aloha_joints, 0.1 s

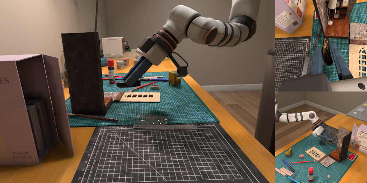R joints 3 1 94 -25 -58 36, 500 -298 97, 62 -36 -70, -51 -86 0, 23. Torso joints 806. Camera 826 76 228, -65 -69 -31, -72 69 -4
[0.051, 0.010, 1.641, -0.435, -1.014, 0.633, 0.24, 0.806]

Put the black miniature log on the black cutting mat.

[0.028, 0.002, 1.673, -0.318, -0.956, 0.449, 0.13, 0.806]
